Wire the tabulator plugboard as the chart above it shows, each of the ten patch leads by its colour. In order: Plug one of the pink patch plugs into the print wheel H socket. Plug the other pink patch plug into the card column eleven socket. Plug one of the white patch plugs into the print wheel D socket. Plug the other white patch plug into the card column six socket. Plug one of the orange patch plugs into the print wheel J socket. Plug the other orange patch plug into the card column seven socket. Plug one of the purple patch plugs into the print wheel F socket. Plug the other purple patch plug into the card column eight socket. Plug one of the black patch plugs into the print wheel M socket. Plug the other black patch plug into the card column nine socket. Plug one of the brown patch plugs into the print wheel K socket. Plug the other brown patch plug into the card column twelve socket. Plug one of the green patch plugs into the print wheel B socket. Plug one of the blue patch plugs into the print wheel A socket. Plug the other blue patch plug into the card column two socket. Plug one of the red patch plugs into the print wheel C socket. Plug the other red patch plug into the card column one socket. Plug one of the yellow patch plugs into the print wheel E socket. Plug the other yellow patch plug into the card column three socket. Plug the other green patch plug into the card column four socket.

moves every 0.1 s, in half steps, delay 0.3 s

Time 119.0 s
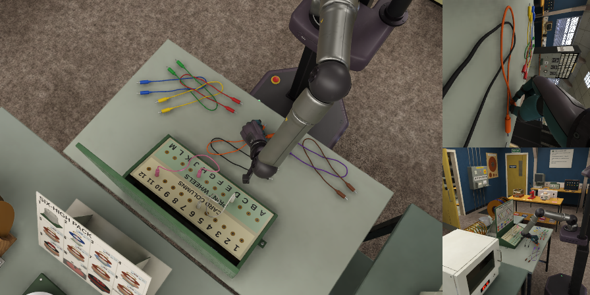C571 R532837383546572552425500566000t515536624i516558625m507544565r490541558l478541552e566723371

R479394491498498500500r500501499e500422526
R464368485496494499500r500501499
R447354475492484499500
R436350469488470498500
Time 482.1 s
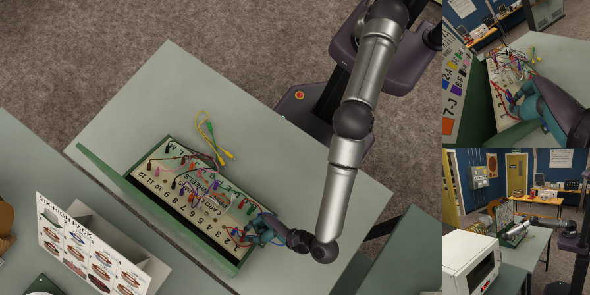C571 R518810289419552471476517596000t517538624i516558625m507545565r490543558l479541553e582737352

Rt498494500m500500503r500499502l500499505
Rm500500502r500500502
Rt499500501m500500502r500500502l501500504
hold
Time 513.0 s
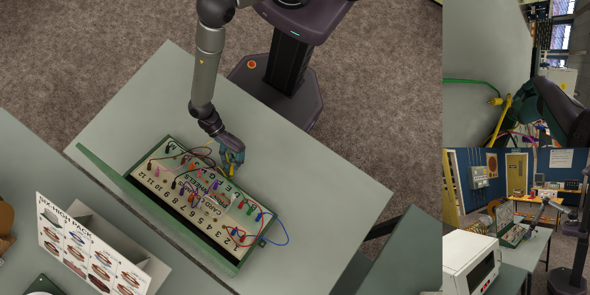C571 R507833349494569428600500492007t515531624i515562625m506544575r490540566l479539560e496714420

R500520502
hold
hold
hold
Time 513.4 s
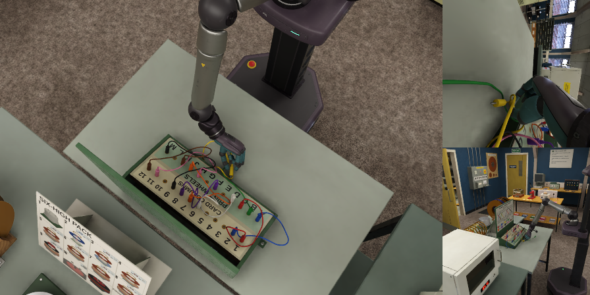C571 R508836349494572431600500492007t515531624i515562625m506544575r490540566l479539560e497716418

Rt500504500i501496500
hold
Rt500504500i500496500
Rt500499500i500499500
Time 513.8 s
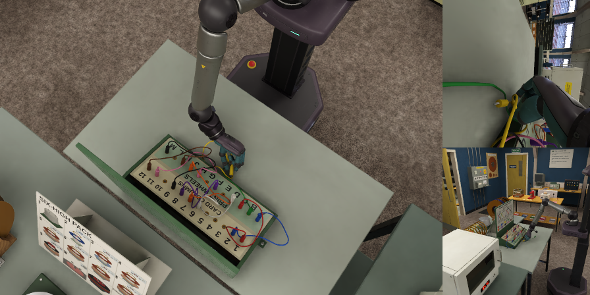C571 R507837349494572431600500492006t515532624i516562625m506544575r490540566l479539560e497717417

Rt500505498i500495498m500500499r500500499l500500499
Rt501511496i502489496m500500497r500500497l500500497
Rt501516495i502485495
Rm500500497r500500497l501500497
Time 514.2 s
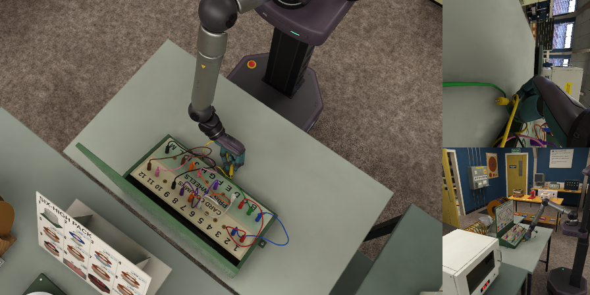C571 R507837349494572431600500492003t515533624i516559625m506543574r490540566l479539560e497717417

Rm500500497r500500497l501501497
Rm500500497r500500497
Rm500500497r500500497l500500498
Rm500500497r500500497l500500498
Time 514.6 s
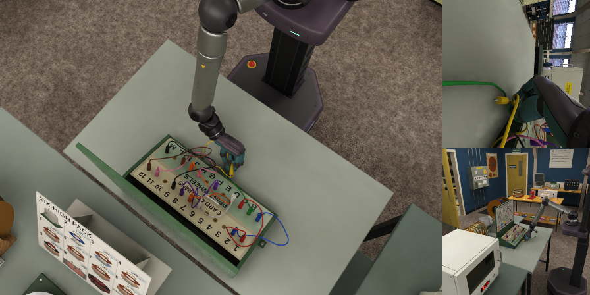C571 R507837349494572431600500492000t515535624i516558625m506544571r490540562l479539556e497717417

hold
R501498508496500499500m500500497r500501497l500501498
R503496521492500501500
R502480529490498501500m500500497
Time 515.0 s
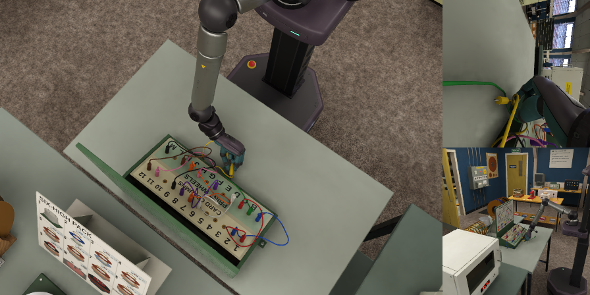C571 R507837349494572431600500492000t515535624i516558625m506544567r490540559l479540553e497717417

R500452530r500501499l500501499
R497414526496500499500
R495378520m500501499r499501499l500501499
R491356519503506496500
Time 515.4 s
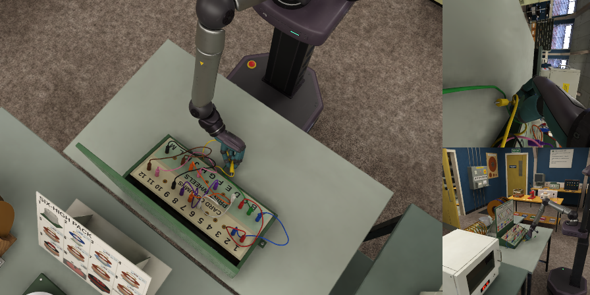C571 R508834352494569428600500492001t515535624i516558625m506544564r490541557l478541552e495714420

R487344524505510491500e547378559
R484340530510518485500e551382567
R479340534515526478500
R480342532518532472500
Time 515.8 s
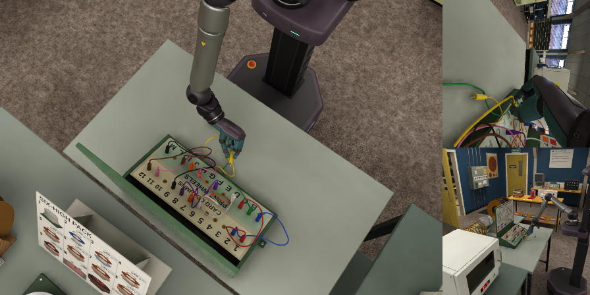C571 R506813356494570429599498490001t515535624i516558625m507545563r490542556l478542551e501696428

R478344529521538464500
R480346528523542461500
R480348528524544457500
R480352526526546455500
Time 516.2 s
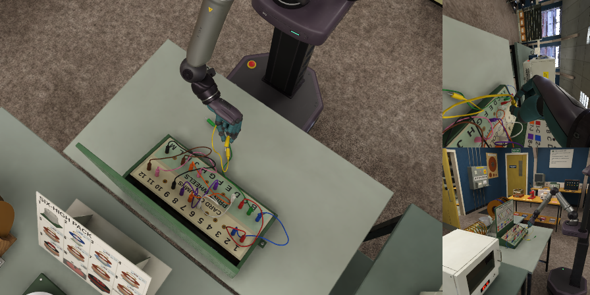C571 R503787361493577437595486472001t515535624i516558625m507545563r490542556l478542551e511678439

R481352524525548453500
R481354522525550451500
R483354520523550449500
R483356518523550447500
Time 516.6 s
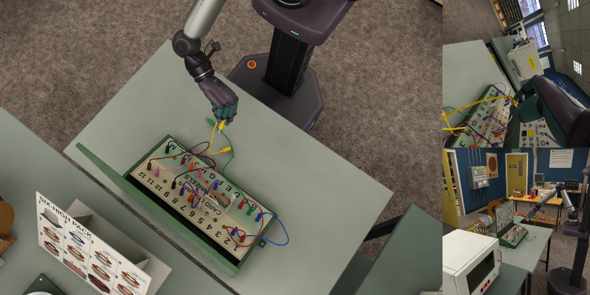C571 R500763365499586450579470447001t515535624i516558625m507545563r490542556l478542551e523667450

R486356514522550444500
R490360513520548444500
R498366514519546446500
R506382519517542450500
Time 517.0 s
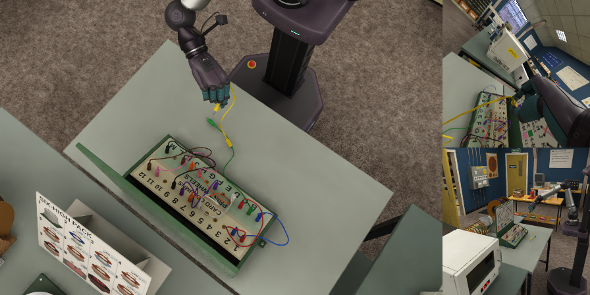C571 R497739368512591460550459423001t515535624i516558625m507545563r490542556l478542551e533661458

R513406526514536455500
R517434526509530465500
R517460524505520476500
R514478518504512484500
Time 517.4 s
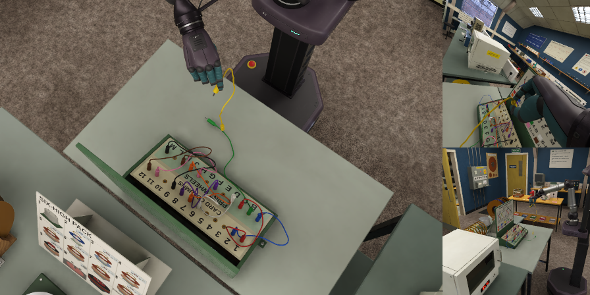C571 R498719371529589464517458411001t514535624i516558625m507545563r490542556l478542551e541659465

hold
hold
hold
R499498504
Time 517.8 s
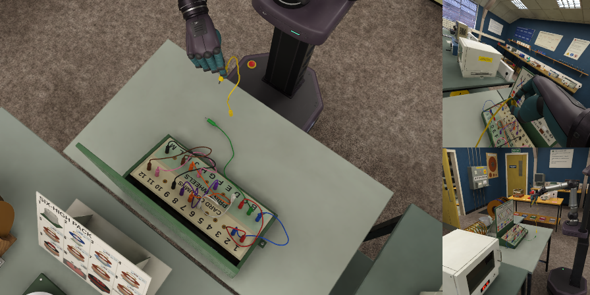C571 R501714374535586463504459409001t514535624i516558625m507545563r490542556l478542551e545658469

hold
hold
hold
hold
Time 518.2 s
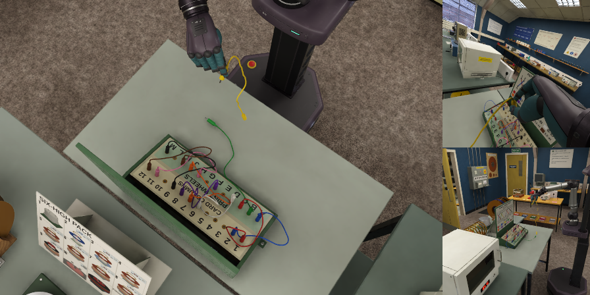C571 R501714374536586464504460409001t514535624i516558625m507545563r490542556l478542551e545658469

hold
hold
hold
hold
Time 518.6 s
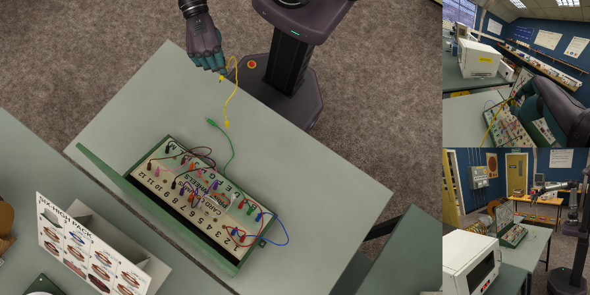C571 R501714374536586464504460409001t514535624i516558625m507545563r490542556l478542551e545658469

hold
hold
hold
hold
